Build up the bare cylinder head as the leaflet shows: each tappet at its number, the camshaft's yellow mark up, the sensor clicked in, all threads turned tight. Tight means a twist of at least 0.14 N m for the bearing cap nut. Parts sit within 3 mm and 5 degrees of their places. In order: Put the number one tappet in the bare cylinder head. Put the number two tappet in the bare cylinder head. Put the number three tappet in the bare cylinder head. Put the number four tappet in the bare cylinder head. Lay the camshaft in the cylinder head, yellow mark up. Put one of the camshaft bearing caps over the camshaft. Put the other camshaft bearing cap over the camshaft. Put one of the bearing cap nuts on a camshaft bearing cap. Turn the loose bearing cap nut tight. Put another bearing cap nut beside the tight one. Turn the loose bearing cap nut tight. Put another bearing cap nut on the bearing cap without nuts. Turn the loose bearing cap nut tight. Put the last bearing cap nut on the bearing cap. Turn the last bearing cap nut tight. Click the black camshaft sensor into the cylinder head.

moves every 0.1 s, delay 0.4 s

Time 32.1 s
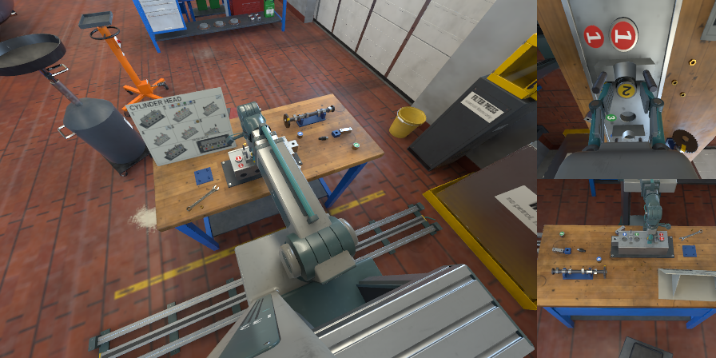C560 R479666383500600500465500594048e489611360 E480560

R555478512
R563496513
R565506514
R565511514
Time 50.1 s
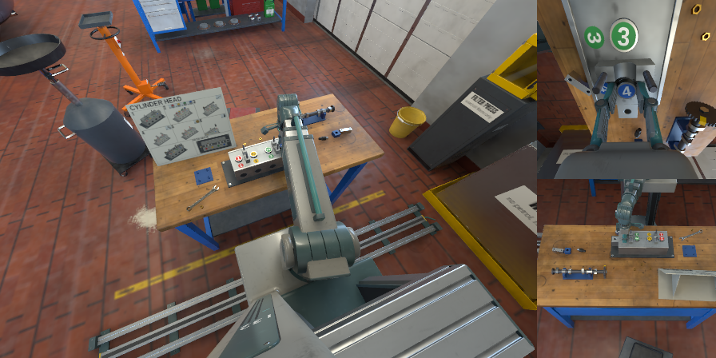C560 R514666396500600500465500594032e517611371 E480560

hold
R500497500
R502483503502500501500
R504468508505500502511
R511459519510500503500
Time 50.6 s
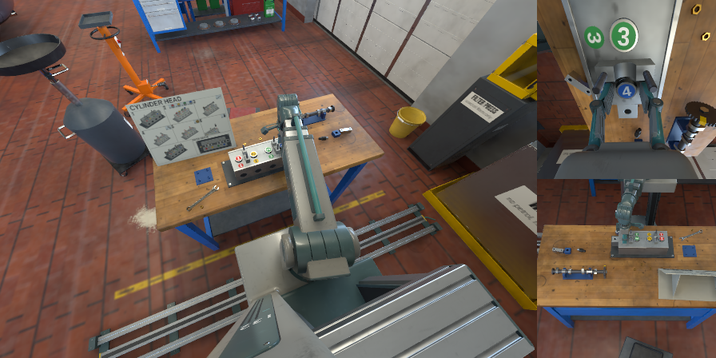C560 R514666396500600500465500594043e517611371 E480560

R518461530513500504500
R524471542516500505500
R528483549517500506500
R531493553517500506500
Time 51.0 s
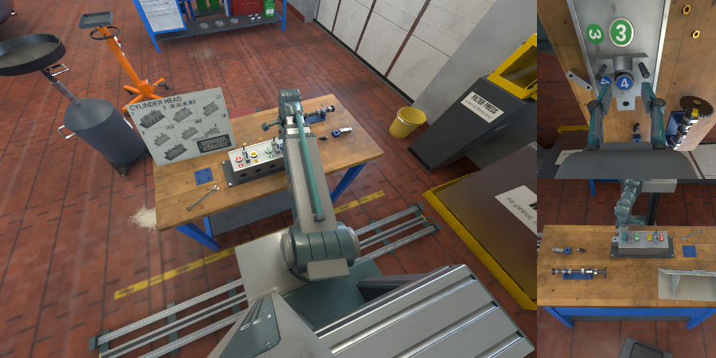C560 R515659397498600503465496594053e518607371 E480560

R532498553517500506500
R532501553517500506500
R531503553517500506500
R531508552517501506500
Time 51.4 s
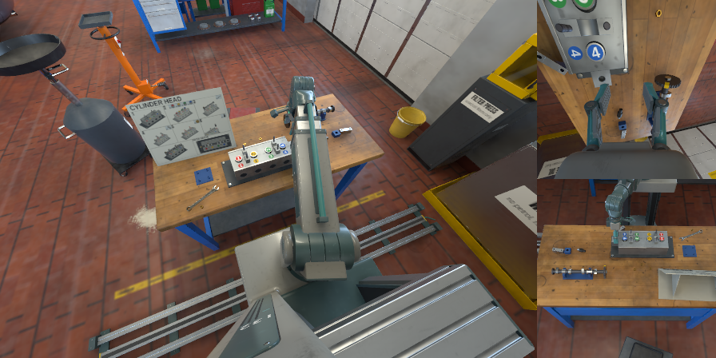C560 R523650412492597522466477591054e527599374 E480560

R529514549516501506500
R523521538513501504500
R516526526508500503500
R508520514504500501500
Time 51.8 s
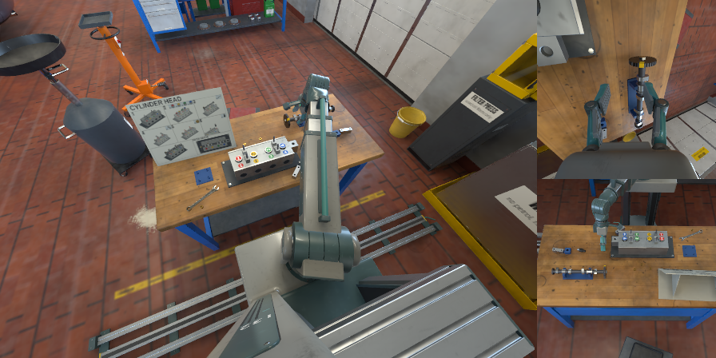C560 R534650431485590540468457584054e539602382 E480560

R503511506
hold
hold
hold
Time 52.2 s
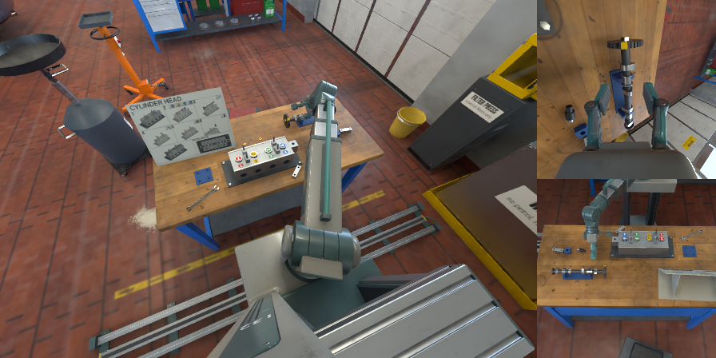C560 R542657443480583552471444578054e548610389 E480560

R511509511
R522519522
R529530532501500500500
R527535535
